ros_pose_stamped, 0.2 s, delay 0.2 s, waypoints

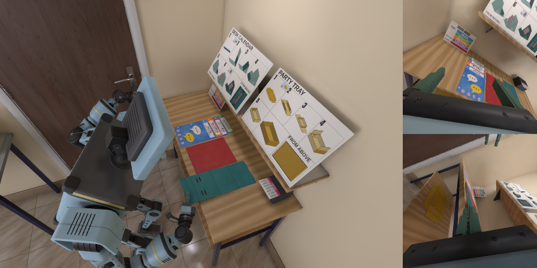R 355 67 23, -4 100 -3, 7 3 100, 3. L 100 557 244, 84 38 -39, 51 -80 31, 110. Base. Camera 473 -458 1106, -6 66 -75, 100 9 0
right_pose: {position: {x: 0.3552, y: 0.0674, z: 0.0229}, orientation: {x: -0.014, y: -0.718, z: -0.695, w: 0.038}}
right_gripper: {position: 0.0025}
left_pose: {position: {x: 0.1000, y: 0.5574, z: 0.2439}, orientation: {x: -0.772, y: -0.316, z: -0.551, w: 0.023}}
left_gripper: {position: 0.1100}
base: {forward: 0.0000, left: 0.0000, turn_left: 0.000}

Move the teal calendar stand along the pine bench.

right_pose: {position: {x: 0.3665, y: 0.0688, z: 0.0116}, orientation: {x: -0.005, y: -0.712, z: -0.702, w: 0.023}}
right_gripper: {position: 0.0000}
left_pose: {position: {x: 0.0999, y: 0.5574, z: 0.2439}, orientation: {x: -0.772, y: -0.316, z: -0.551, w: 0.023}}
base: {forward: 0.0002, left: 0.0000, turn_left: 0.000}
